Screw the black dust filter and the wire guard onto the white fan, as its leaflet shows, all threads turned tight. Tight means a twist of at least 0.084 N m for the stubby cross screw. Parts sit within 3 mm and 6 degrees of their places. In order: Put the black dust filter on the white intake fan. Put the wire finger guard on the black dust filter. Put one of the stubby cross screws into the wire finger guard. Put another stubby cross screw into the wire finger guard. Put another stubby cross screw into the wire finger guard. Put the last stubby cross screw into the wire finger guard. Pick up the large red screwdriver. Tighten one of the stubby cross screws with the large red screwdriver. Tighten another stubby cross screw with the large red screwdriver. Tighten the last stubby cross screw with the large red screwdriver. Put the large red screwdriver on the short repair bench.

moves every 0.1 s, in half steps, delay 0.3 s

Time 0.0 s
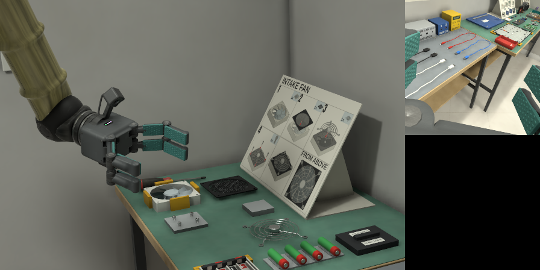C516 R481579487580522445442511420112e404460471

hold
B505500500
B518500500
B533500500
B545500500
B550500500
B548500500
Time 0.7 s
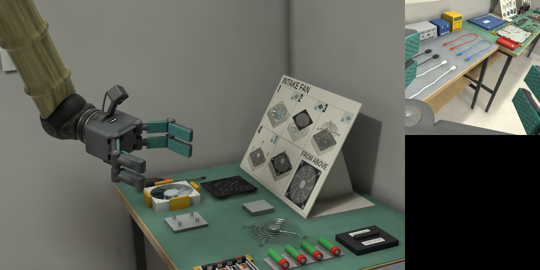C516 R484578490580522445442511419112e406460473

B540500500
B526500500
hold
hold
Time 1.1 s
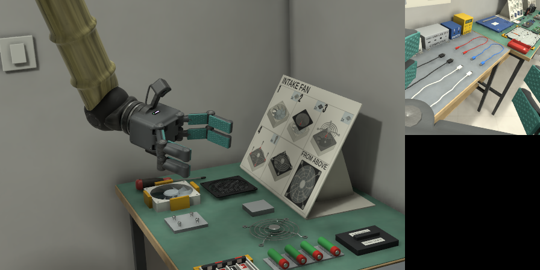C516 R501579502580522445442511420112e422460485

hold
hold
hold
hold
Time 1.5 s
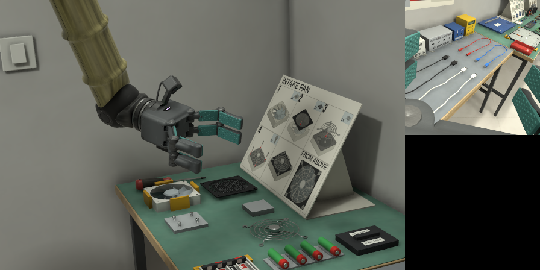C516 R504579505580522445441511420112e427460489

hold
hold
hold
R500498500
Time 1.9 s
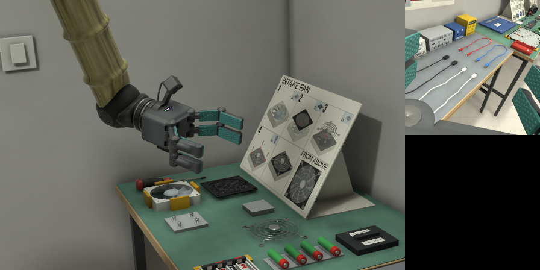C516 R504579505580522445442511420112e427460489

R499488498e500490500
R500474500e500474500
R499462501e501462501
R499452501e497456497
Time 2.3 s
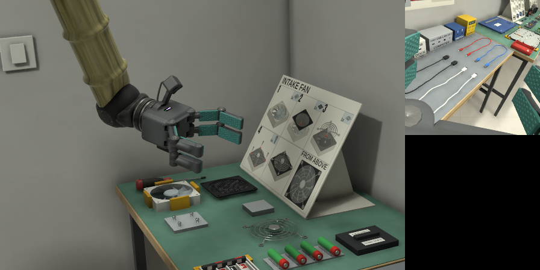C516 R504579505580522445442511420112e427460489

R500446500e492454491
R500452500e495456494
R500458500e499458499
R500460500e501460501
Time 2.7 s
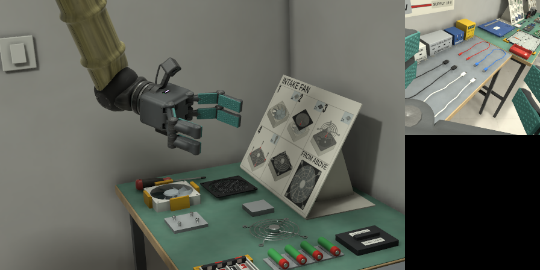C516 R504569505580522445442511420112e427453488

R500460500e501460501
R497460500e501460501
R499458501e500458503
R500458500e500458503
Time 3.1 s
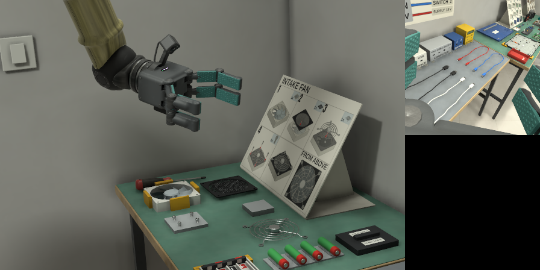C516 R504560505580522445442511420112e426443487

R500458500e501458501
R500460500e503460503
R500470500e509462510
R499484501e508478509
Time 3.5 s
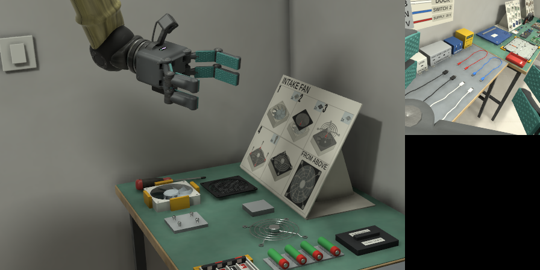C516 R504551505580522445442511420112e426434487

hold
R500500500
hold
hold
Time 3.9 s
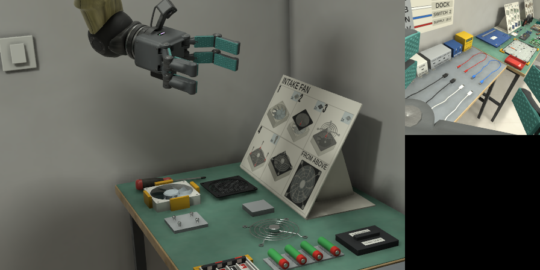C516 R504546505580522445442511420112e427427489

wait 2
R500502503
R499506508500498503500
R501510513500498506500
R500516518498496507500
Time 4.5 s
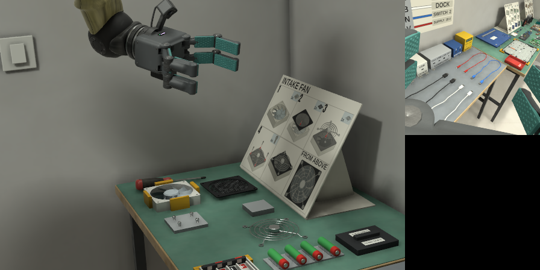C516 R504546505580522445442511420112e427427489

R500520521498494510500
R500524527498494513500e528508502
R499528533499494514500e535510504
R501534537499492514500e535512506
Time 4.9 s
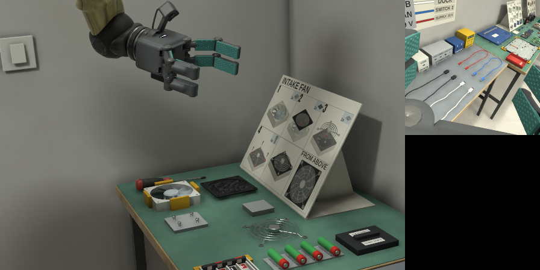C516 R504548507580525446443508419112e429428490

R499538541499492517500e536514508
R494542545497490521500e540516510
R493544549497488521500e543518510
R491550553499488523500e549522510
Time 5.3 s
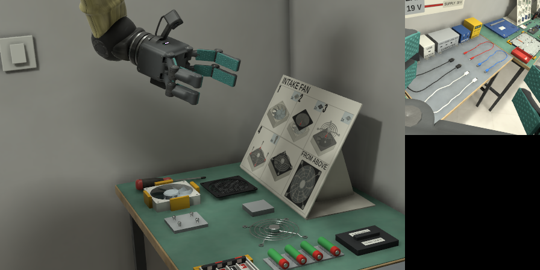C516 R505554514580532449446502416112e436430492

R489554557498486525500e555524511
R486554560498486525500e555524511
R482558564500484527500e557530511
R479560567500484530500e562534510
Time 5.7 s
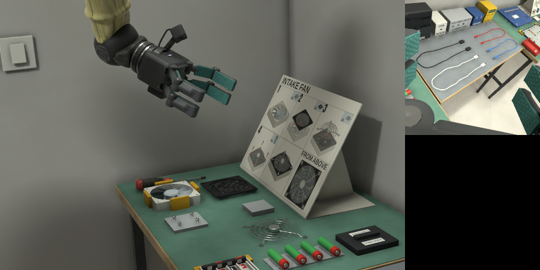C516 R503564525578543455453492412112e445434495

R474560568501482531500e562534510
R473560572501482531500e565538510
R467560574502480533500e567544510
R464558574504480534500e566546506
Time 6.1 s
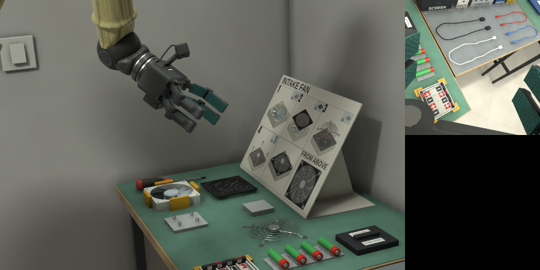C516 R499577538572558462466482408112e457441498

R461556577504480534500e568552507
R460554578505480533500e569556506
R457552578506478534500e568558504
R455550579509478535500e569562503
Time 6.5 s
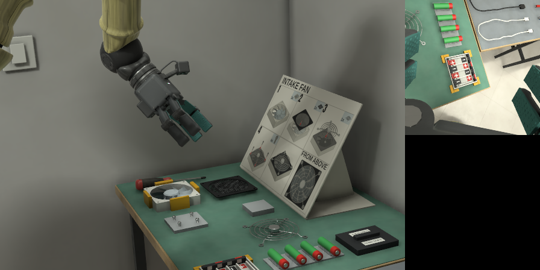C516 R492590554561574472484477404112e471450501

R455544579511478533500e568566501
R455538579512480535500e567568500
R455536579512480535500e565572498
R458532580515480535500e563576495
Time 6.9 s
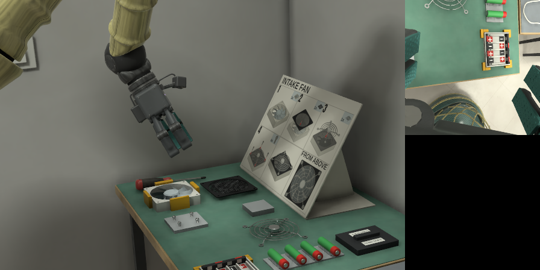C516 R483601571544588483505479402112e485463504

R460526578516480534500e561580494
R465520576519480531500e557580492
R470516575519482531500e556582491
R476514572521484530500e553586488
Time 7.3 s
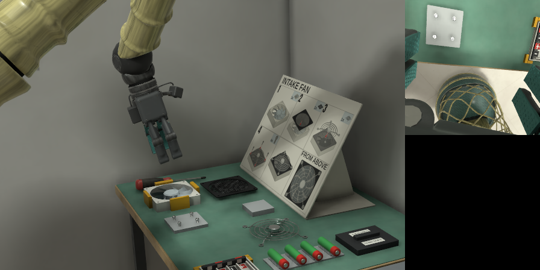C516 R474609589523597495523490403112e498478505

R483510571522486528500e549586486
R489506569524488527500e545586484
R496502565524488524500e542586481
R503502561525490523500e540588478
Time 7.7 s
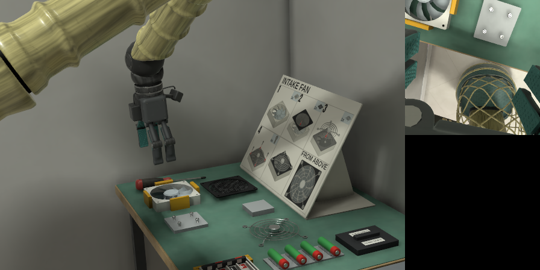C516 R468612603503600508535506406112e509495504

R511502557524492521500e535586477
R518502554526494520500e530582479
R525502550526496517500e527582476
R531502547525498516500e526584472
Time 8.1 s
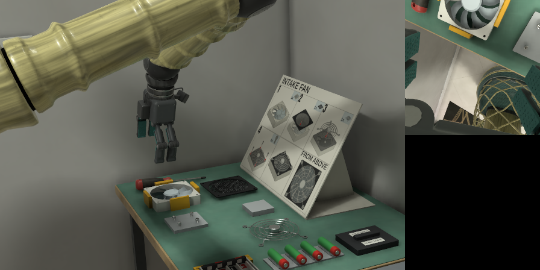C516 R466614619481595525540530414112e517513501

R537504542523500514500e522580473
R542504535525500513500e517572474
R546506531523502511500e516572467
R549508526522504510500e513572470
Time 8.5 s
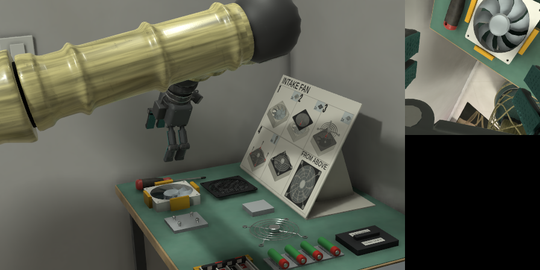C516 R471614630468586539538550422112e523531497

R554510522521504508500e510566472
R554512519519504507500e507562472
R553514515518506505500e506558471
R555514511517508504500e505552469
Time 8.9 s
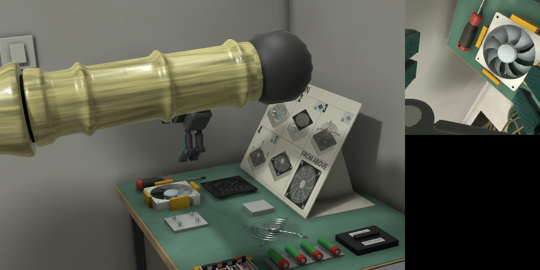C516 R481616636462576553533564431112e526546491

R553516506515508502500e503550473
R554516503514508501500e502546475
R548516503511506501500
R547516502511506501500
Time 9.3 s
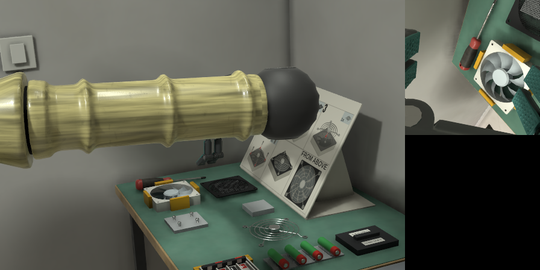C516 R491618640461568562528573438112e528558486

R544518499511506501500
R540516497508506501500
R536514495506506500500
R529510496506506500500e498526483
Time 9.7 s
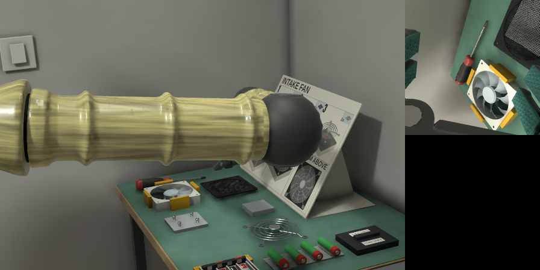C516 R504622640463560571524580445112e528567481

R524510497506504500500
R520510496504504499500
R517506498
R509504498501502499500
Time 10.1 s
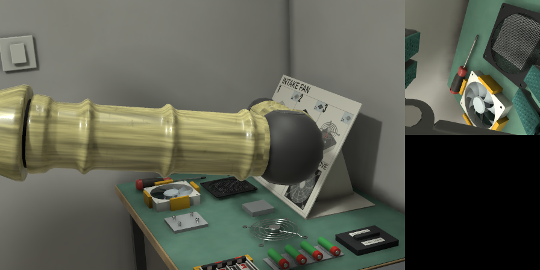C516 R512625639466556575521583448112e527573478

hold
R500500500
hold
hold
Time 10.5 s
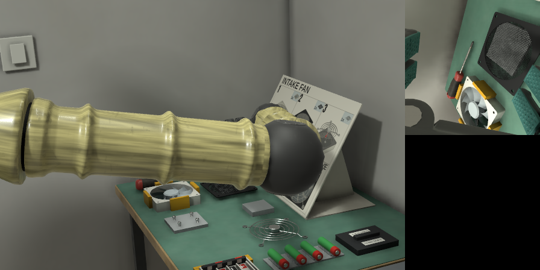C516 R515627639468555577521584449112e527576476

hold
R498514504500500500460
R498528510500500500460
R496536514500500500460
R496534514500500500460
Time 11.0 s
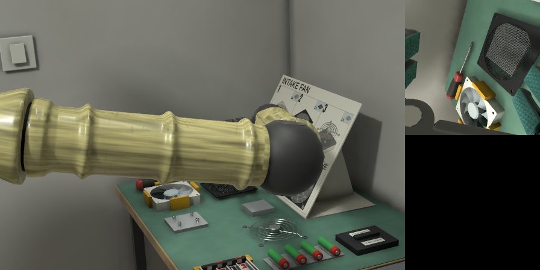C516 R515627639468555578521584450112e527576476

R495536512500500500460
R496536511500500500463
R498536513
R498534513e489530512
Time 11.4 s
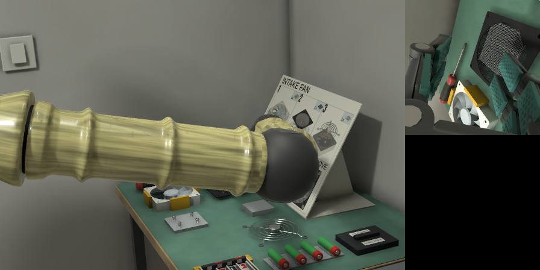C516 R515634641468555577521584449059e526580479

R495536512
R498534510
R498528510
R497524508
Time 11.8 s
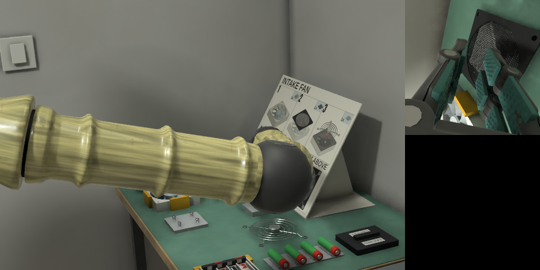C516 R514642644468555577521584449022e524585482

R492514521500502500500
R488508532500504500500
R485506540500504500500
R485504540500504500500
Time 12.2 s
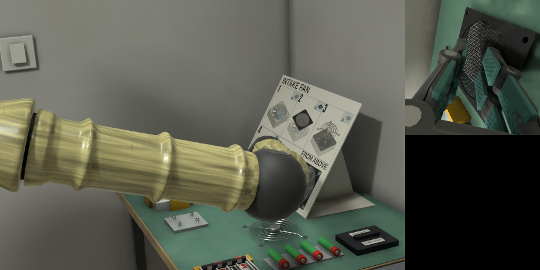C516 R514648646468554578521584450021e522590485

R487504533
R488500526500502500500
R492486509
R492472488e512474487
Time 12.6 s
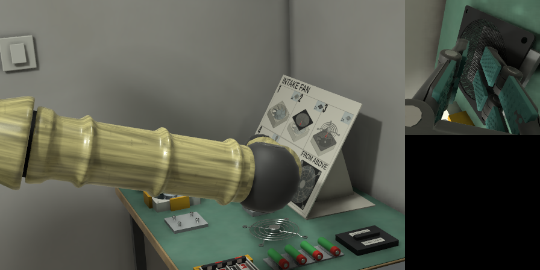C516 R511648654470554579519584449021e520589492

R483474462e519470462
R470488441e523470448
R460500434e521478439
R461502438e517478447
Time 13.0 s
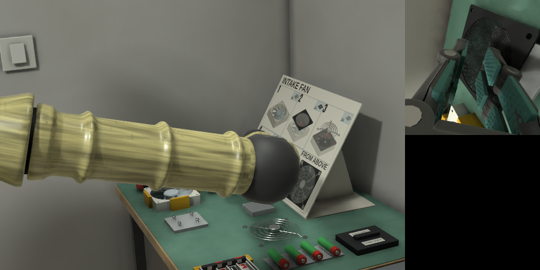C516 R509645654471554579519584449022e521586493

R466512455e511486467
R473520476e504498483
R484516490e500504497
Re499506498
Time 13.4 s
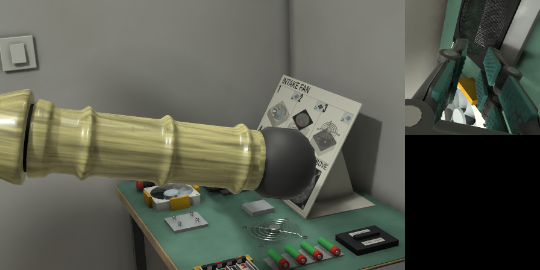C516 R501645641471554579519584449022e525580482

hold
hold
R501484501
R504466504
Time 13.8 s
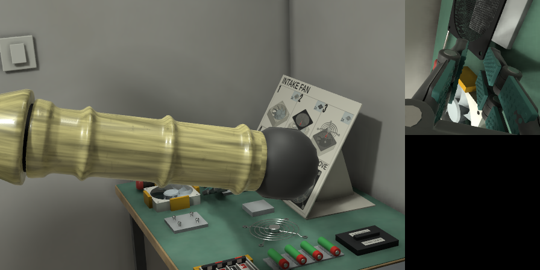C516 R498647639470554579519584449022e526579480

R520456517499502499500
R538462531
R547468538500502500500e494508521
R543478534500502500500e493514522
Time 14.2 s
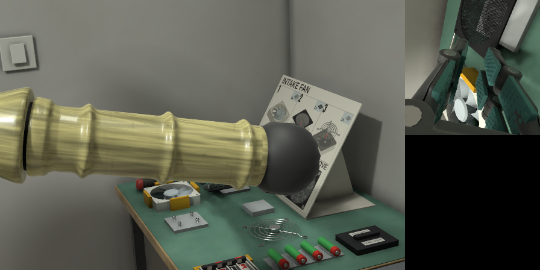C516 R499643640471554579519584449022e526577480

R532484525500502500500
R519490515
R507498507500502500500
R503498503
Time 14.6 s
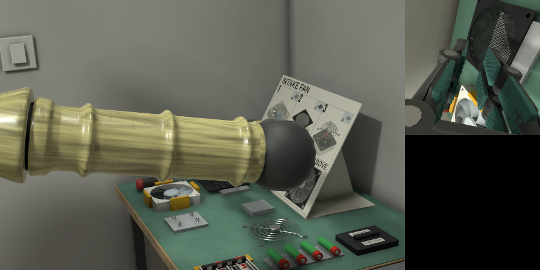C516 R509636647472555579518584449022e526577484

hold
hold
R498514510
R497528521
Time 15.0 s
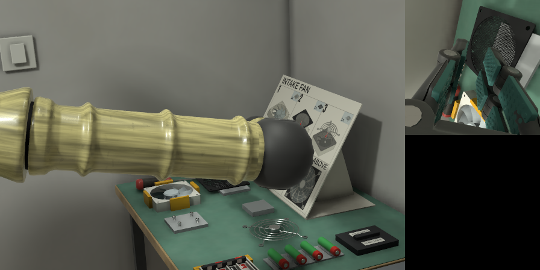C516 R511636648473555579518584448022e525577486

R495540531
R498540534
R497538527
R497532518
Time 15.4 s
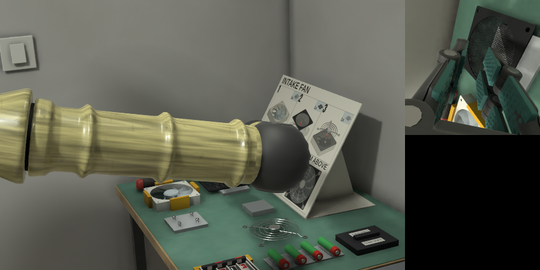C516 R510640651472555579518584448022e524579488

R498522513500498500500
R501510507500494500500
R500490497
R495474486e510486481
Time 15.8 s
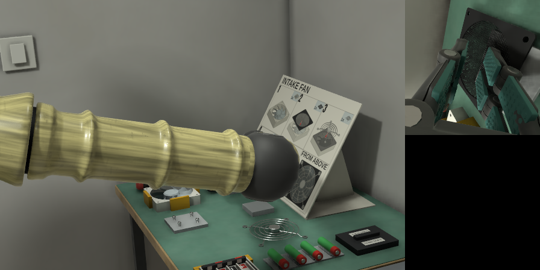C516 R510647656472555579518584448022e521585494

R483476462
R470490441
R462500432
R463504437500500500500
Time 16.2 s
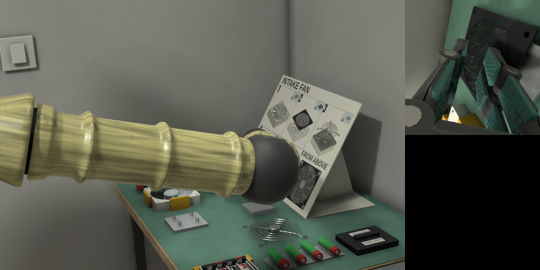C516 R509645655470555578519584449022e521586494

R466512455e511488464
R472520477
R484516490
hold
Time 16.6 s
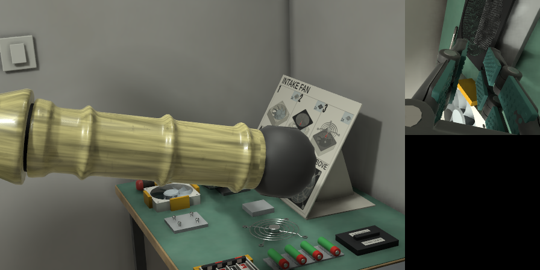C516 R503644643471554579519584449022e525579482

hold
hold
R495510507
R492520512
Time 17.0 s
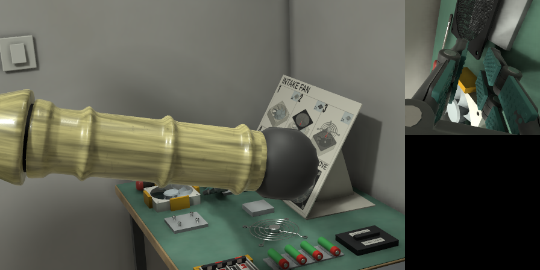C516 R499647639471554579519584449022e526579480

R490518516
R490510516
R492502518
R492498518
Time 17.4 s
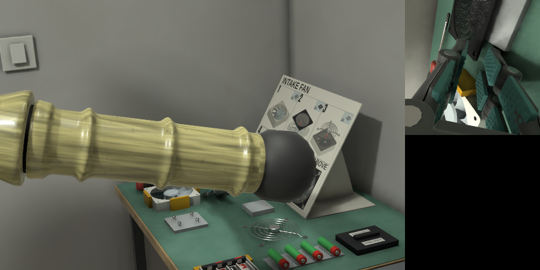C516 R498650641471555578519584449022e525581481

R493490517
R495478510
R497468508
R497464508
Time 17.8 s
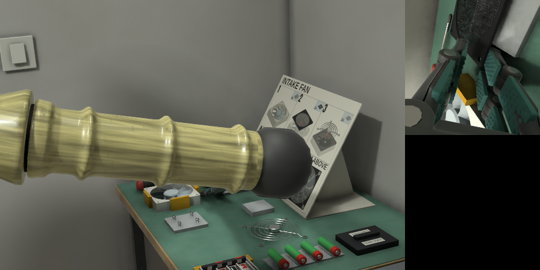C516 R496650644471555578519584449022e524581485

R495466512e502478509
R496470511e501484507
R497482508
R498494501
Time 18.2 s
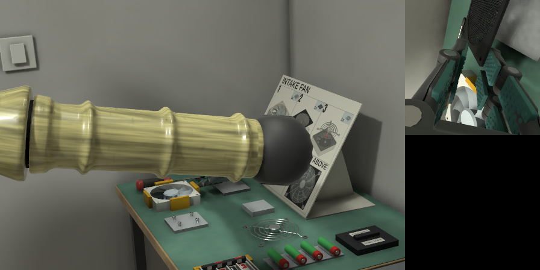C516 R496643646471555578519584449022e525576487

hold
R500500500500500500478
hold
hold
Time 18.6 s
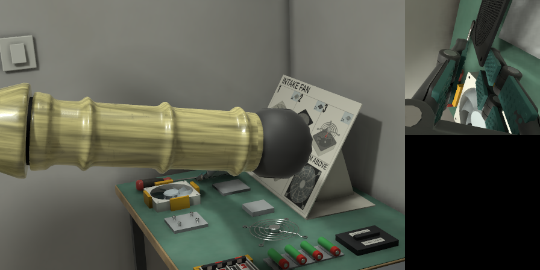C516 R495640648471555578519584449022e525574488

hold
hold
hold
R500480497
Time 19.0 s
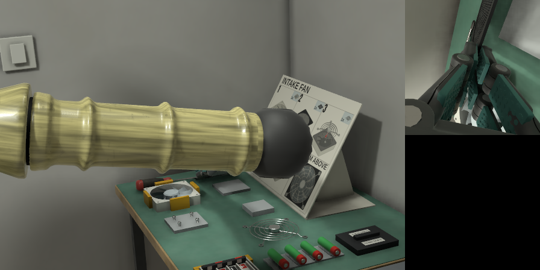C516 R495640648471554579519584449002e525574488

R499458490
R486442478501500499500
R470444466503500500500e515440471
R450464456e512440474
R438488448503500503500e508430482
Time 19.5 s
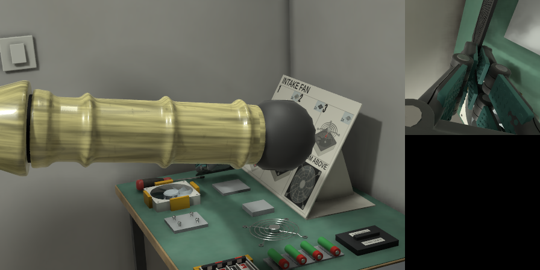C516 R495635646471554579519584449002e526570487

R434498449504498502500
R441500454
R446500460501498502500e506582444
R445504453503500503500
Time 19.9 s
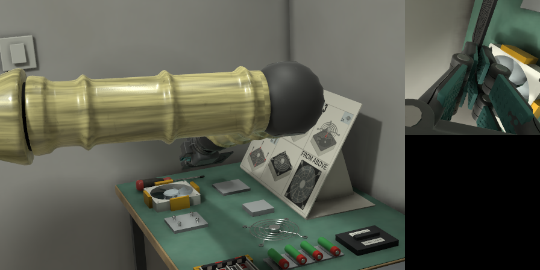C516 R484628636471552580518586451002e528555483

R437502446505500503500
R432502448507500502500
R446508460
R470510475
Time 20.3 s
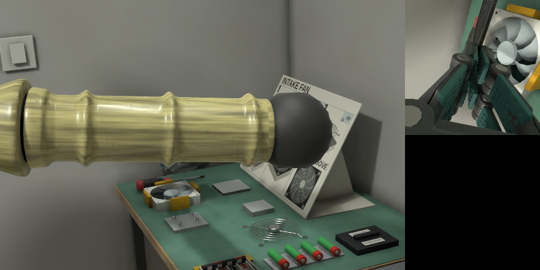C516 R474629628470551581518586452002e529564473

R486508491
hold
hold
hold
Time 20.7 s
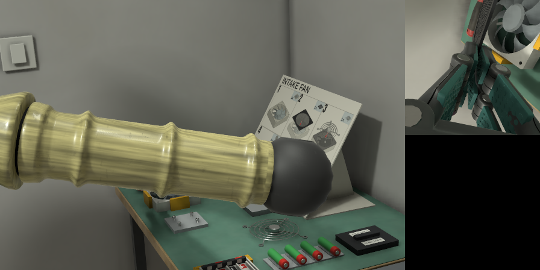C516 R463630618470548582517588455002e528579464

R500512503501496501500
R498522507500494503500
R498524507
R498518504
